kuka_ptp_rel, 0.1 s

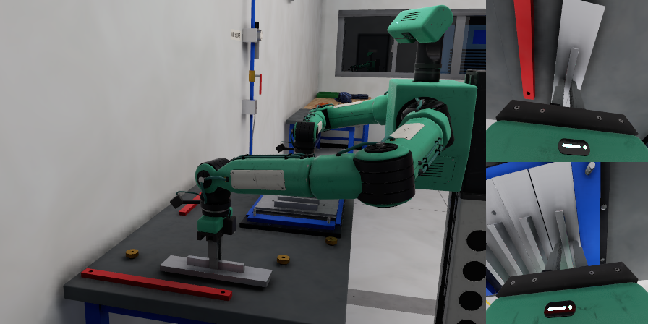R joints 74 38 -88 127 75 -91 89, 417 -109 894, 1 1 -100, -1 -100 -1, 24. L joints 73 75 -82 95 85 -81 18, 544 519 888, 1 -1 -100, -5 -100 1, 12. Torso joints 630. Base. Camera 251 1453 1356, 23 -95 -23, -97 -24 1

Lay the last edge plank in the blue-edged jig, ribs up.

R: PTP_REL {A1 1.00, A2 -0.03, A3 0.32, A4 0.21, A5 1.24, A6 -0.47, A7 -0.04}
R: GRIP(32.3)
L: PTP_REL {A1 1.29, A2 0.41, A3 0.91, A4 0.95, A5 0.60, A6 -2.11, A7 0.44}
L: GRIP(0.0)
